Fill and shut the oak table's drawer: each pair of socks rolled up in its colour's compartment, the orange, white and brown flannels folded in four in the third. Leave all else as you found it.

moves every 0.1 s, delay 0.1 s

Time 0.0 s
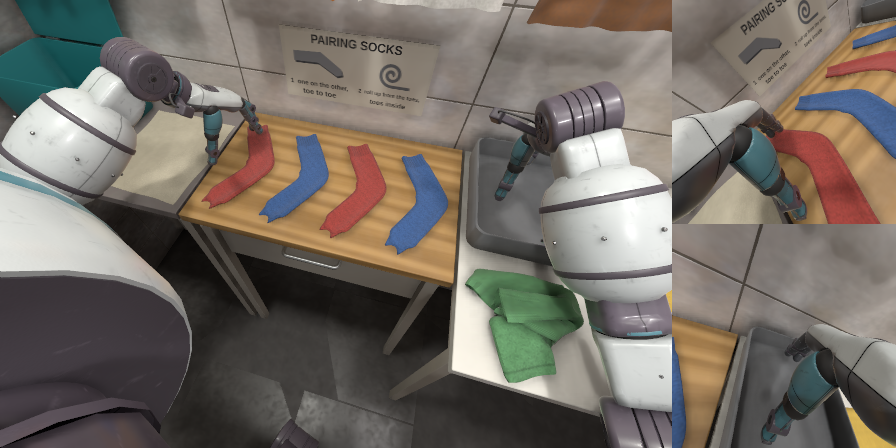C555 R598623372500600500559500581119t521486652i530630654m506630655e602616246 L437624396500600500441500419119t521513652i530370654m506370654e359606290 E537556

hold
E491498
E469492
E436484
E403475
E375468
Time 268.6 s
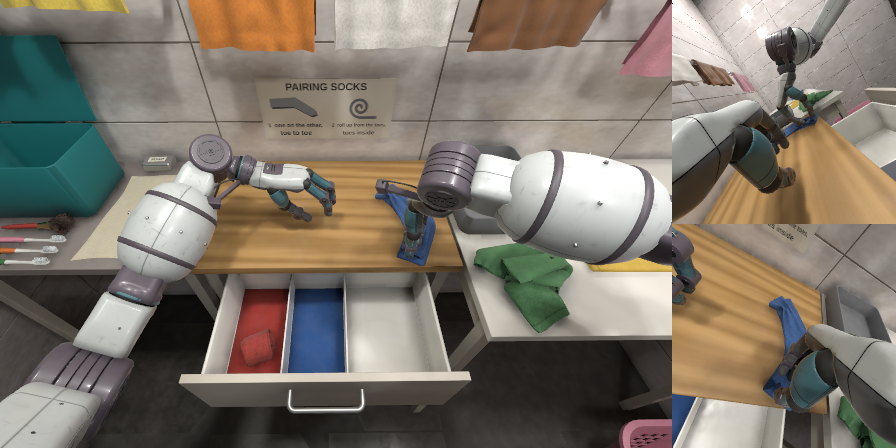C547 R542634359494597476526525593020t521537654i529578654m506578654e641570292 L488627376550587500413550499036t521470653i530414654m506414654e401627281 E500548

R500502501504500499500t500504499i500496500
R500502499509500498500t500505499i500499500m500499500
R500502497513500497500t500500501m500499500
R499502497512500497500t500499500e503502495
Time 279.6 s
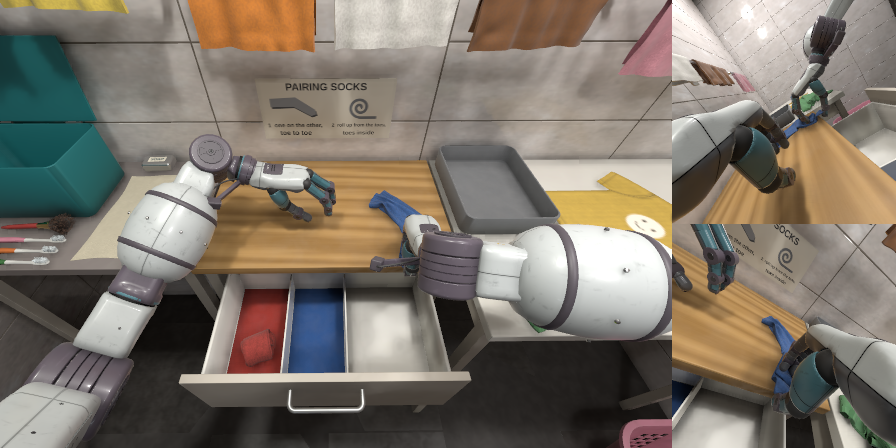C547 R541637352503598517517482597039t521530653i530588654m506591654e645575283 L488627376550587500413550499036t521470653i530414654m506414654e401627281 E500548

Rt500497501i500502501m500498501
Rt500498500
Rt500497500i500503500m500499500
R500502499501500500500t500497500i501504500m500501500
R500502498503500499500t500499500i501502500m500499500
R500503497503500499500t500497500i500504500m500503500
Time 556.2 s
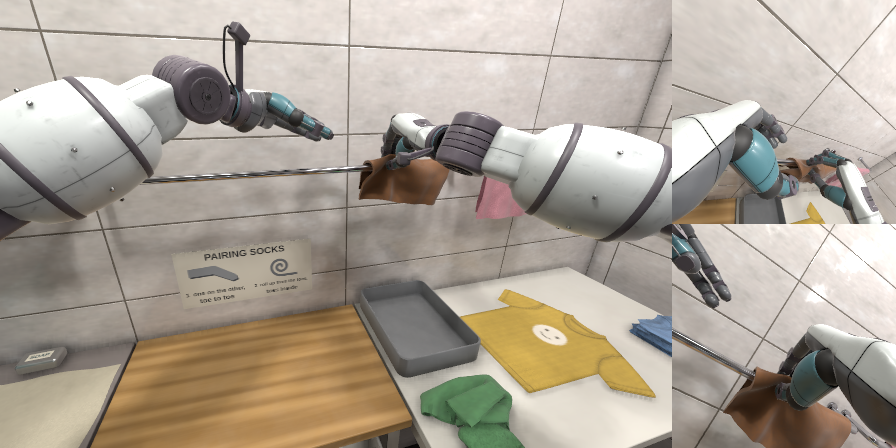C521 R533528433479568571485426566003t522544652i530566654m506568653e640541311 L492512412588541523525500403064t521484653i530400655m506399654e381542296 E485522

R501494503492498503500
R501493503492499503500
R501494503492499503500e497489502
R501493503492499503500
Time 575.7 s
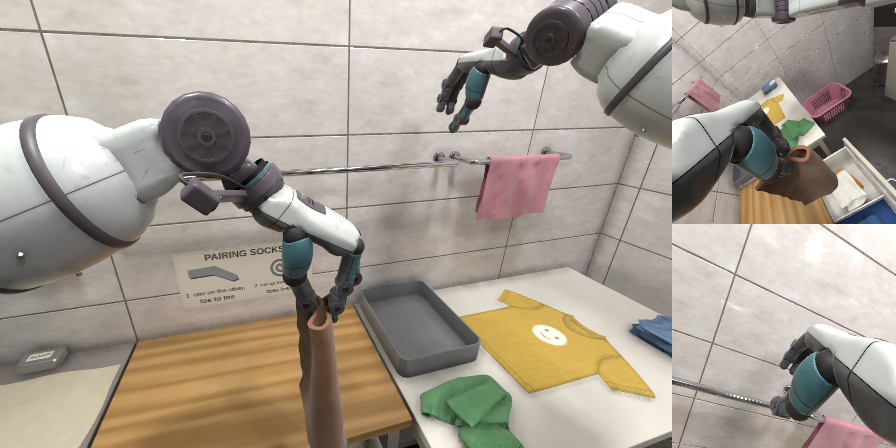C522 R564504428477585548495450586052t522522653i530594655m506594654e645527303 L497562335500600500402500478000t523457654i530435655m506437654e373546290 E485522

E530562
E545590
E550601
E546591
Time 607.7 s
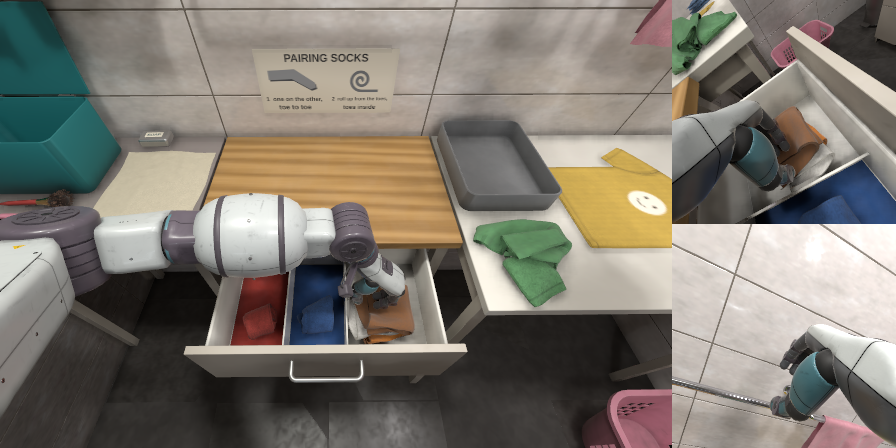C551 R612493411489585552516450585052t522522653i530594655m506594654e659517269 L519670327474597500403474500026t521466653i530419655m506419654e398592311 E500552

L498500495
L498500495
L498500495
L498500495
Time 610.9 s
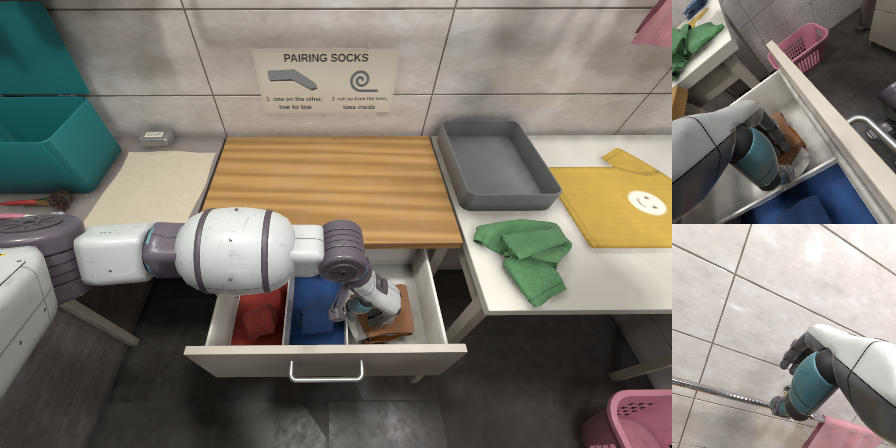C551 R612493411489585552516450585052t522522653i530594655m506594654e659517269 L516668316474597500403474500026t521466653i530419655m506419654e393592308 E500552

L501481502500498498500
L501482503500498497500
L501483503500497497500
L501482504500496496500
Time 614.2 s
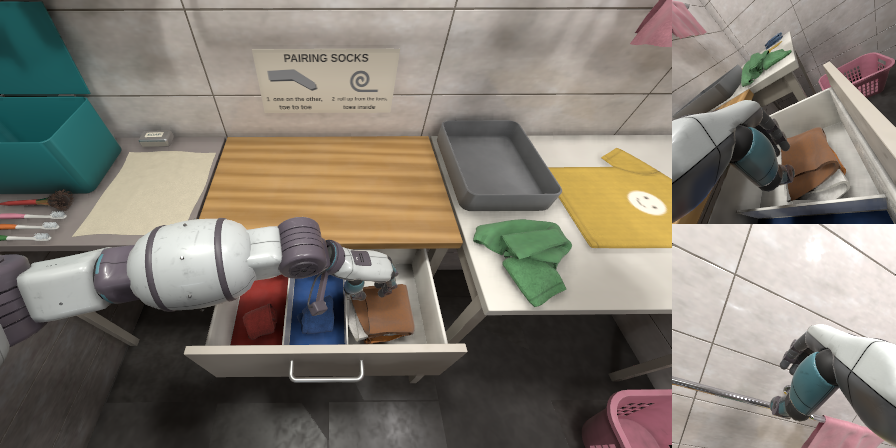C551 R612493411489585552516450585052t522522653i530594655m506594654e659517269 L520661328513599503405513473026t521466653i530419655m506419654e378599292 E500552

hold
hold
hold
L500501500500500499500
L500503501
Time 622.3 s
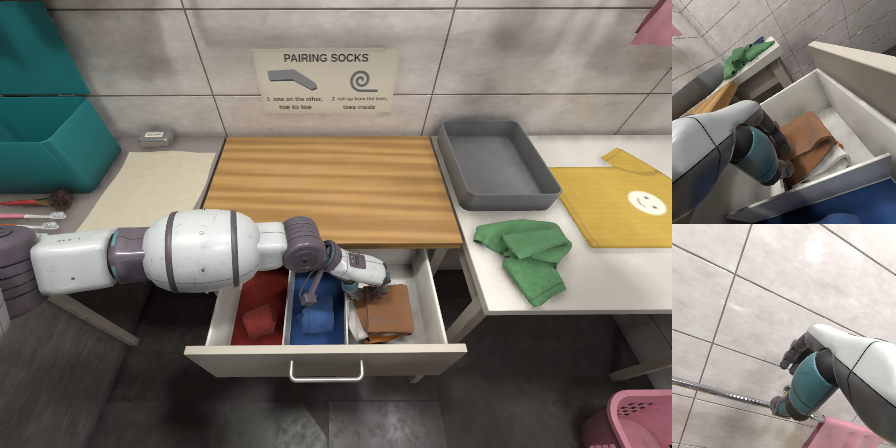C551 R612493411489585552516450585052t522522653i530594655m506594654e659517269 L518671332510600501401510488016t522460653i530424655m506424655e381590302 E500552

L498496498500499503500t500501500
L499497500500500502500
L500499500
hold
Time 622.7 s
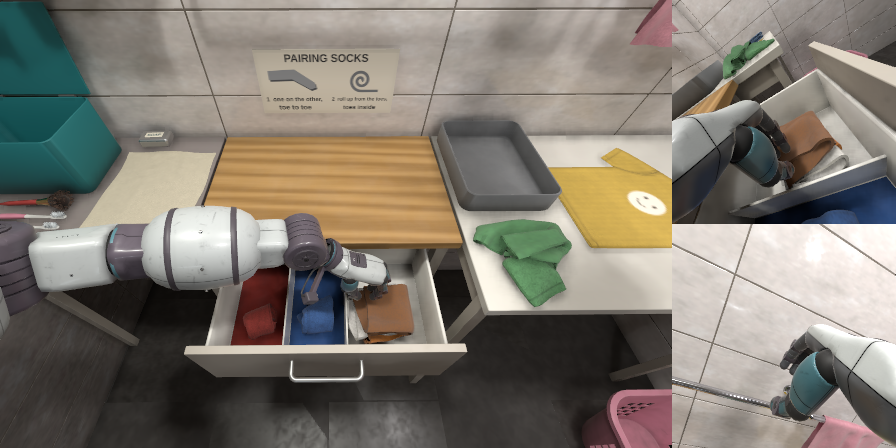C551 R612493411489585552516450585052t522522653i530594655m506594654e659517269 L517670332507600501401507488017t522460653i530423655m506423655e381589302 E500552

hold
L500496500500499501500t500502500i500499500m500498500
L500492499499498502500t500505500i500496500m500495500
L500487498499498503500
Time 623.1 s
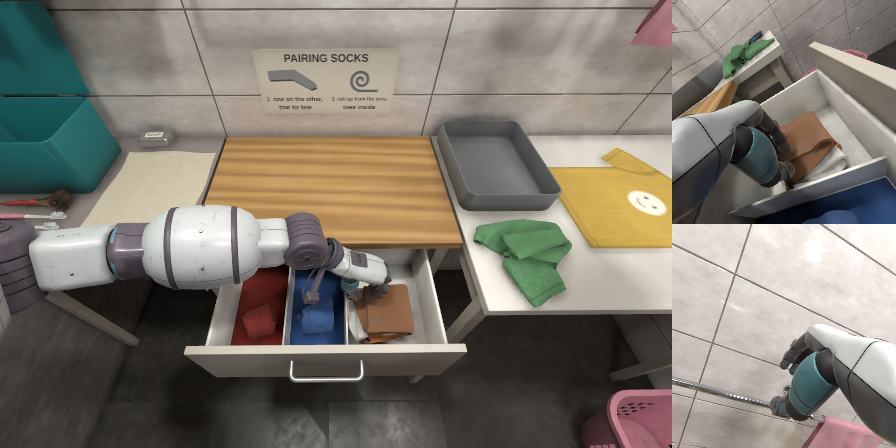C551 R612493411489585552516450585052t522522653i530594655m506594654e660517269 L517668331506600501401506486021t522462653i530422655m506421655e381589302 E500552

L500484497500498503500
L500482497500497503500
L499483497499497503500
L499483497499497502500
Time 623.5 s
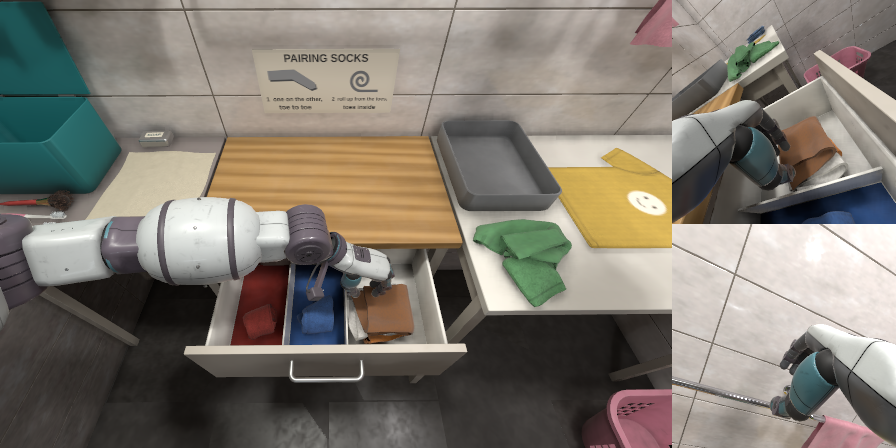C551 R612493411489585552516450585052t522522653i530594655m506594654e659517269 L517661330501600500402501483026t522465653i530419655m506418655e381587304 E500552

L499483496500497502500
L499483495500497501500
L499483496500497500500e496492502
L498483495e496492501
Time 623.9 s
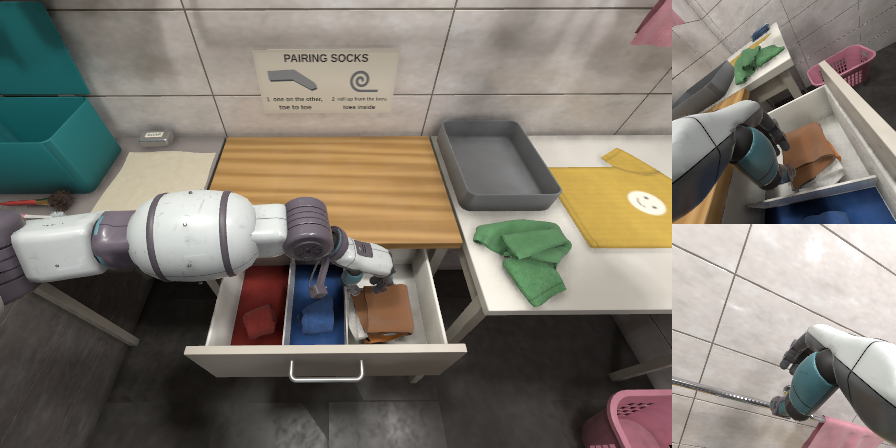C551 R612493411489585552516450585052t522522653i530594655m506594654e659517269 L517654328500600500402500478026t522465653i530419655m506418655e379584304 E500552

L498483495500498500500e496494500
L498483495500497500500e496495499
L498483495500497500500
L499483496500497500500
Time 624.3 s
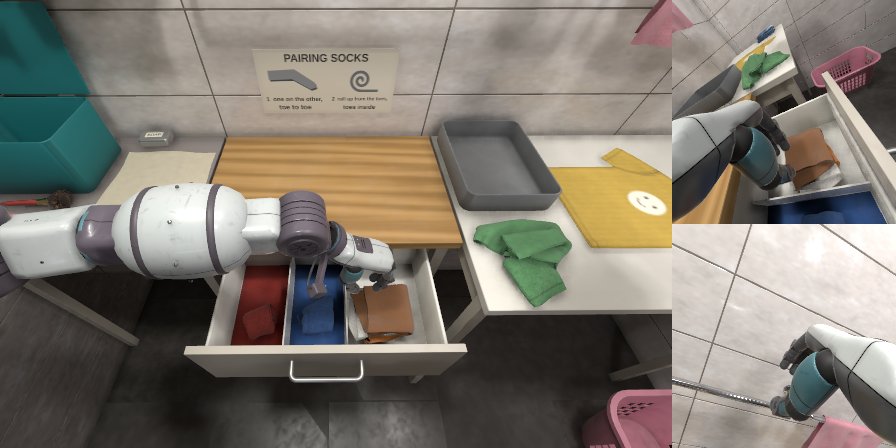C551 R612493411489585552516450585052t522522653i530594655m506594654e659517269 L516646326500600500403500474026t522465653i530419655m506418655e377582304 E500552

L499483495500497500500
L499483495500497500500
L499483495500497500500
L499487496
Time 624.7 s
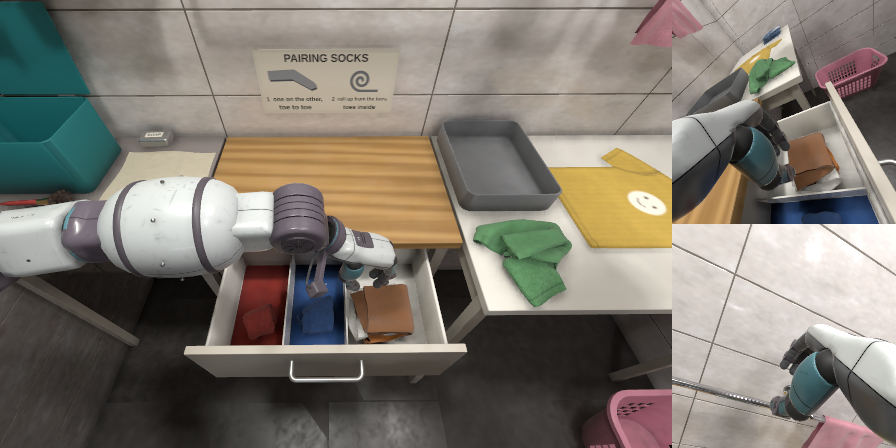C551 R612493411489585552516450585052t522522653i530594655m506594654e659517269 L515639324500600500405500470026t522465653i530419655m506418655e376581303 E500552

L499491497499499500500
L499495499
hold
hold
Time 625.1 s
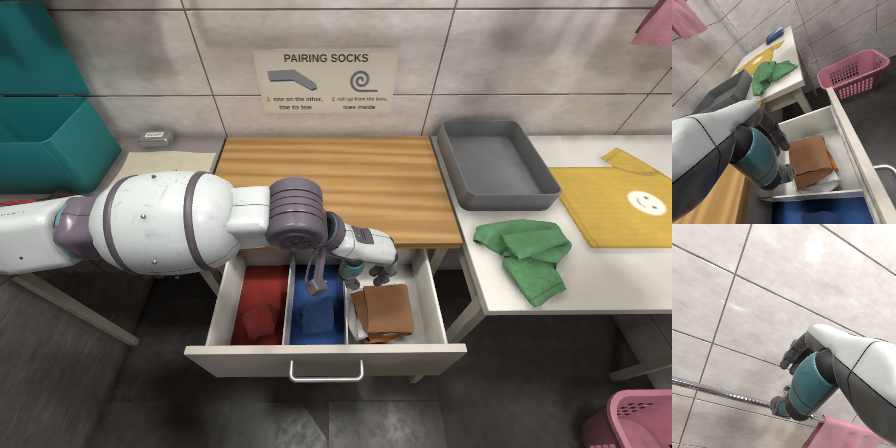C551 R612493411489585552516450585052t522522653i530594655m506594654e659517269 L515637323500600500405500469026t522465653i530419655m506418655e376579303 E500552

hold
B496500500
B483500500
B467500500
B454500500
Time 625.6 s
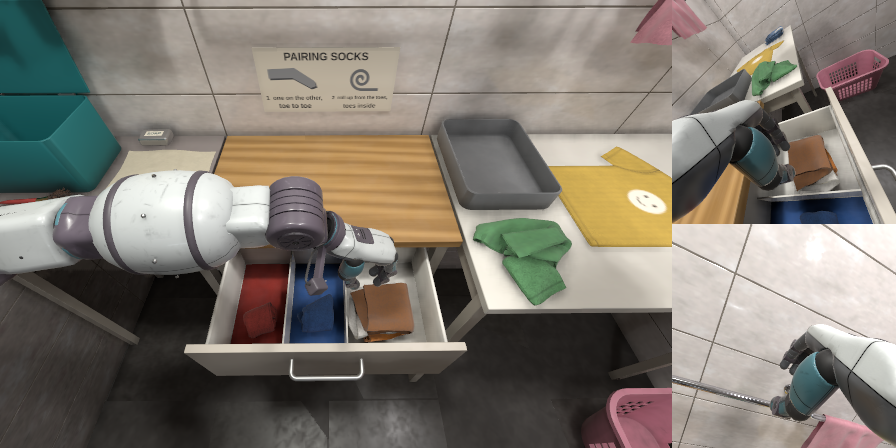C552 R612494411489585552516450585052t522522653i530594655m506594654e659517265 L515637323500600499405500469026t522465653i530419655m506418655e376579299 E500552

B450500499
B456500499
B470500500
hold
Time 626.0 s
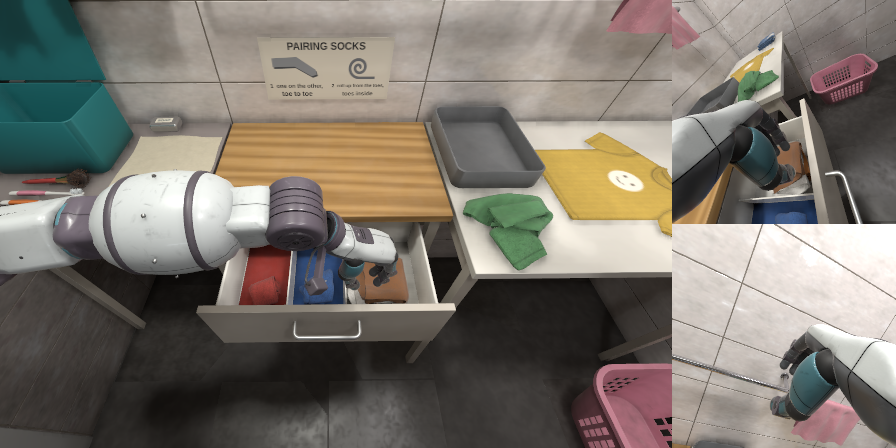C551 R612492410489584553516449584052t522522653i530594655m506594654e660517271 L515636325500600500405501469026t522465653i530419655m506418655e376580305 E500552

hold
hold
hold
hold
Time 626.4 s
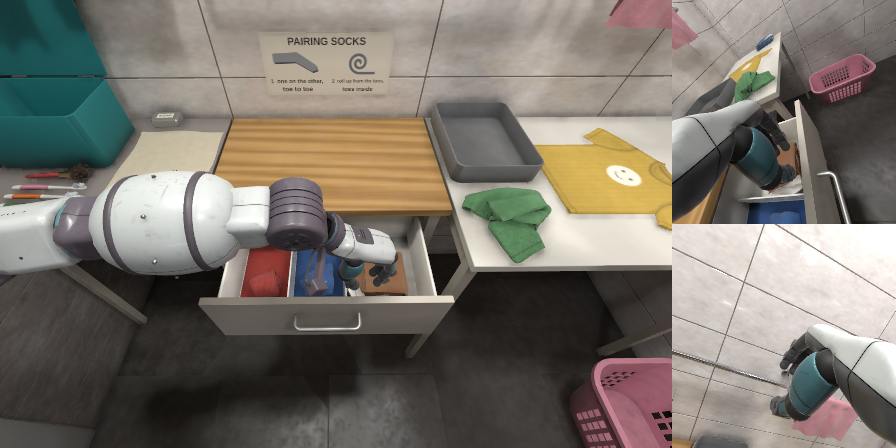C552 R612494411489585552516450585052t522522653i530594655m506594654e659517268 L515637323500600499405500469026t522465653i530419655m506418655e376579302 E500552

hold
hold
hold
hold
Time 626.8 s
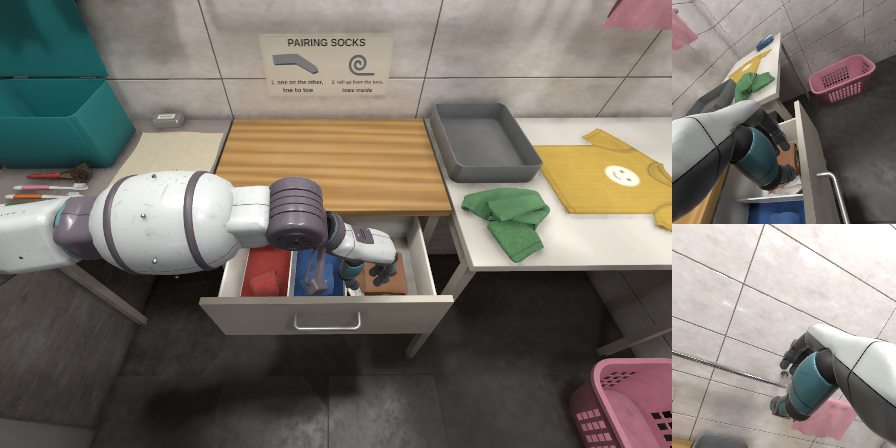C551 R612493410489584552516449585052t522522653i530594655m506594654e659517270 L515637324500600500405500469026t522465653i530419655m506418655e376580304 E500552

hold
Lt500498500i500501500m500501500
L501499496501498499500t500495500i500504500m500504500
L503499493502497497500t500494500i500505500m500506500
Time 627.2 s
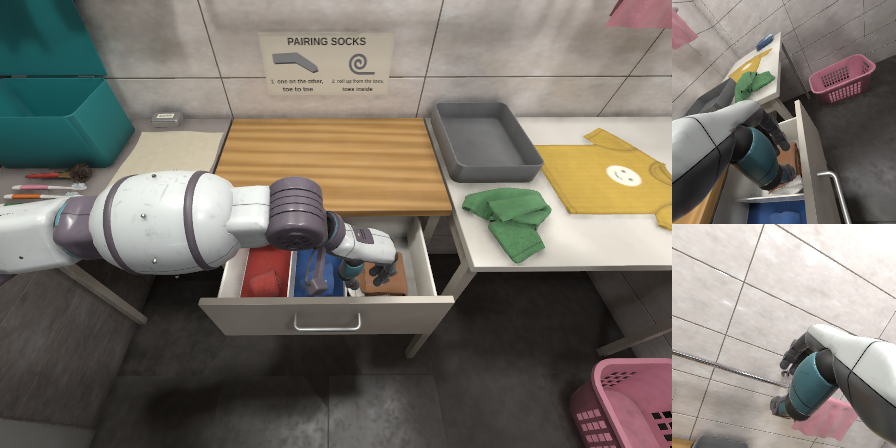C551 R612493411489585552516450585052t522522653i530594655m506594654e659517269 L515637324500600500405500469025t522465653i530420655m506419655e376580303 E500552

L504499489502495495500t500495500i500505500m500506500
L505497486503493494500t500499500i500501500m500501500
L505497484504492493500t500496499i500503499m500501499
L506497484504492493500t500499500i500502500m500502500
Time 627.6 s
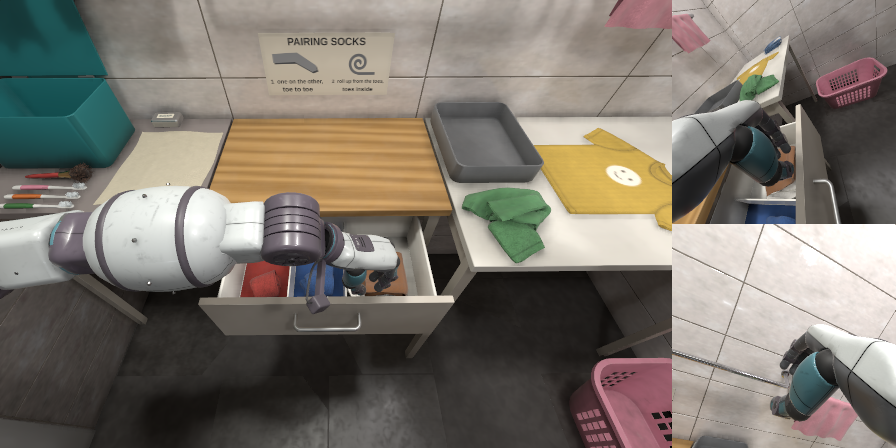C551 R612493411489585552516450585052t522522653i530594655m506594654e659517269 L517636319508600504408508461015t522460653i530424655m506424655e374587298 E500552

L506497484504492493500t500499500i500501500m500501500
L506497485504492493500t500497499i500502499m500502499
L506498485504492493500t500499500i500501500m500501500
L506499485504492493500t500498500i500501500m500501500
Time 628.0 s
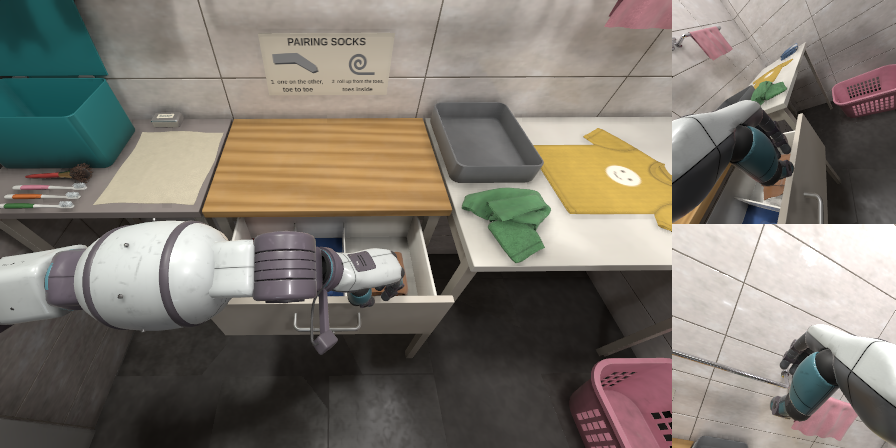C551 R612493411489585552516450585052t522522653i530594655m506594654e659517269 L520634313517598510415520451010t522457653i530427654m506426654e373597290 E500552

L506501486504492493500t500496499i500503500m500502500
L507504488505493493500t500492498i500506499m500503499
L507508491506493494500t499502500i500499500m500500501e504526477
L507510493506492494500m500499501
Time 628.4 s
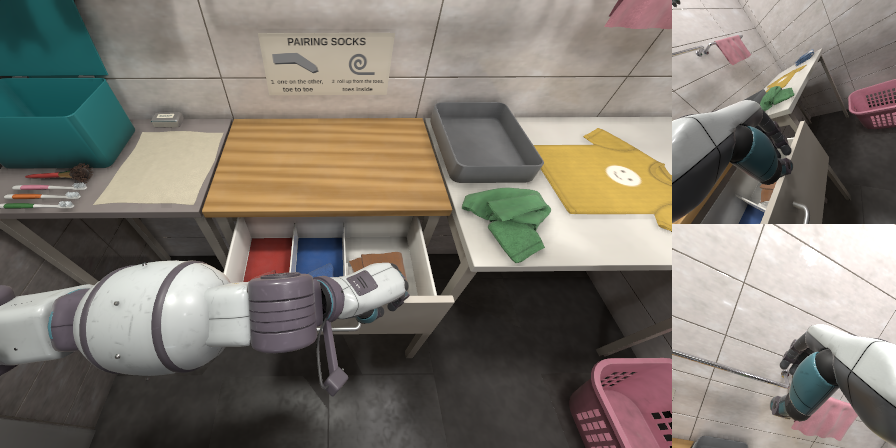C551 R612493411489585552516450585052t522522653i530594655m506594654e660517269 L523635308525595518423531444002t522452652i530431654m506428654e374608280 E500552

L507511493506492494500i500496501
L507512493506492494500t500502501m500499500
L506512493506493494500
L506512493506493494500
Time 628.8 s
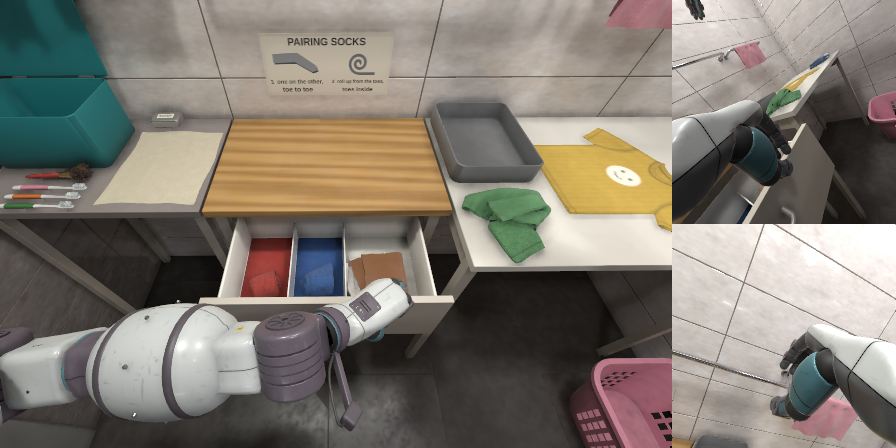C551 R612493411489585552516450585052t522522653i530594655m506594654e659517269 L526639305530591529433542439010t521457653i530427655m506427655e377619268 E500552

L507512494506492494500
L508513494506492494500
L507514494506493495500e510521469
L506514495505494495500e509517473
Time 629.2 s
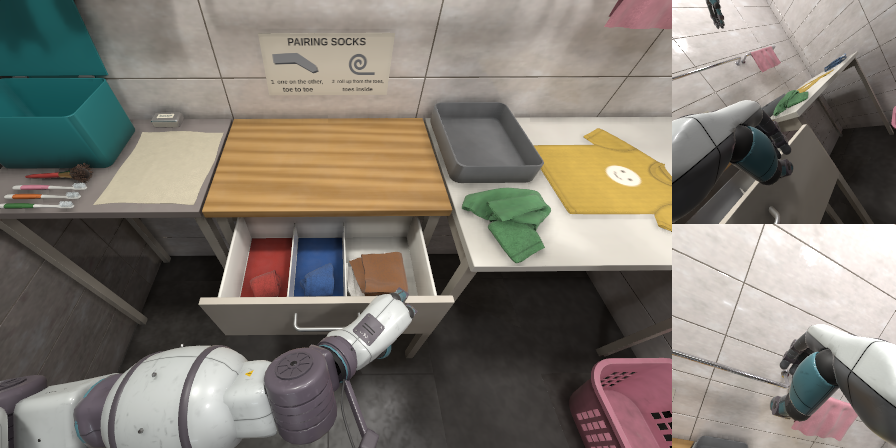C551 R612493411489585552516450585052t522522653i530594655m506594654e659517269 L529644303534585539444552436010t521457653i530427655m506427655e381629255 E500552

L504517498504495497500e506512478
L502521501e503508484
L501523504501499499500e501504490
L500523505
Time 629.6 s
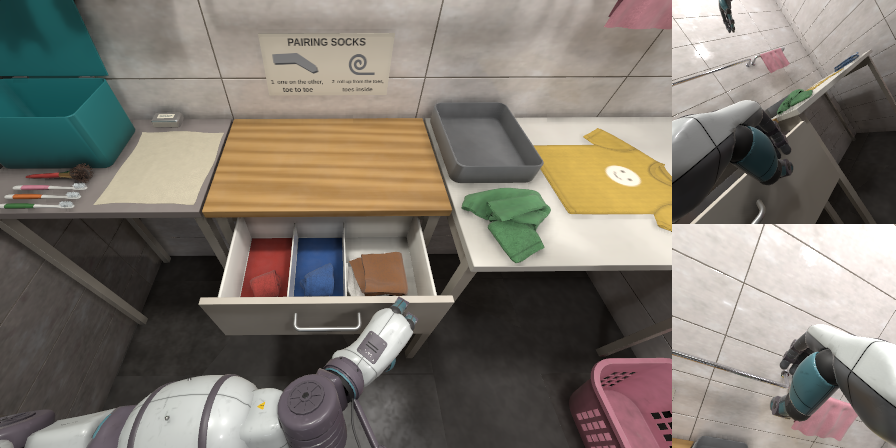C551 R612493411489585552516450585052t522522653i530594655m506594654e659517269 L531653303535582545450557435010t521457653i530427655m506427655e383633248 E500552

L500518505
L500513503
L500507501
hold
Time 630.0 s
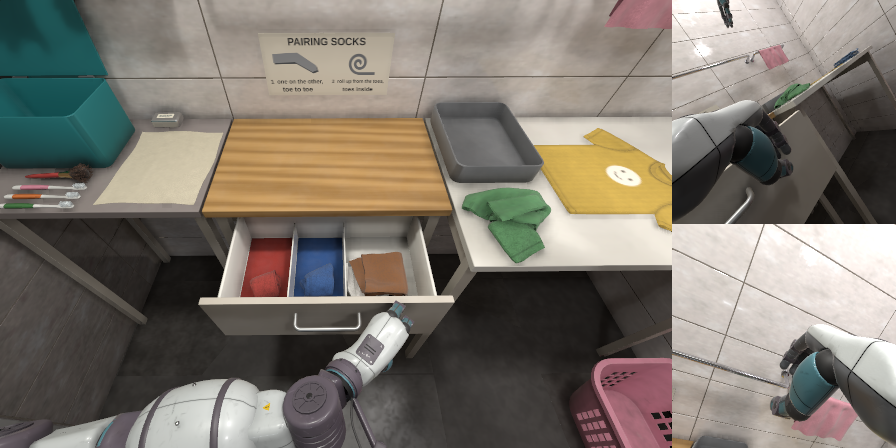C551 R612493411489585552516450585052t522522653i530594655m506594654e659517269 L531659305535582545450557435010t521457653i530427655m506427655e383634246 E500552

L500500500
hold
L500500501
L500500502
L500500504501500500500
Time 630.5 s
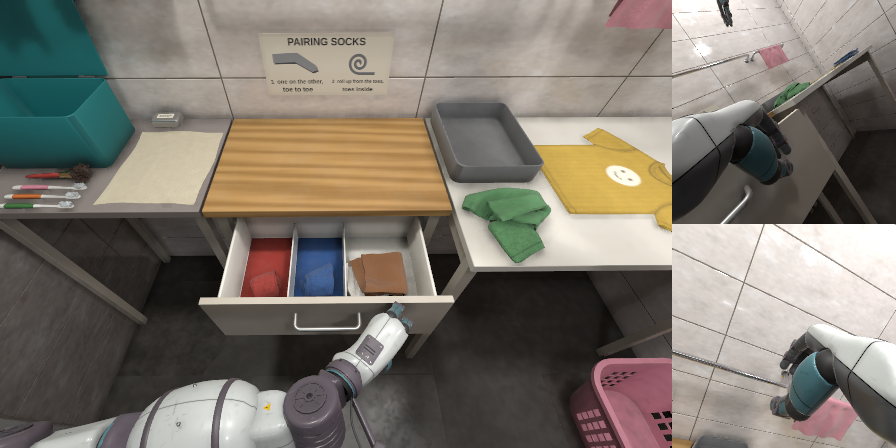C551 R612493411489585552516450585052t522522653i530594655m506594654e659517269 L531659305535582545450557435010t521457653i530427655m506427655e383634246 E500552

L500501504
L500501504501499499500
L499501505
L499501505
